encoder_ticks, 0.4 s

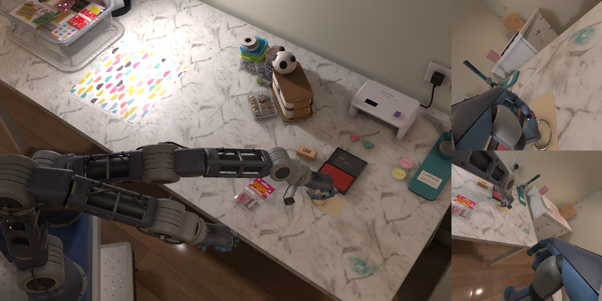R joints -5 4 -16 115 17 26 -24, 660 -185 214, 0 0 -100, 100 0 0, 43, tips 13 1 99, 13 77 100, 5 37 63, -9 34 56. L joints -17 68 -27 44 39 26 -17, 987 18 31, 17 -2 -99, -98 10 -17, 6, tips 15 -25 91, 15 -50 92, 5 -38 54, -8 -35 48. Torso joints 368. Camera 660 -830 1465, 3 60 -80, 99 -13 -6
1987,2092,1864,3358,2242,2340,1780,43,13,1,99,13,77,100,5,37,63,-9,34,56,1854,2827,1745,2551,2495,2339,1850,6,15,-25,91,15,-50,92,5,-38,54,-8,-35,48,368

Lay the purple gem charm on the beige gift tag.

1987,2092,1864,3358,2243,2340,1780,43,12,1,100,13,77,100,5,37,63,-9,34,56,1859,2932,1687,2375,2473,2399,1961,0,15,-30,89,16,-45,90,5,-38,54,-8,-35,48,368
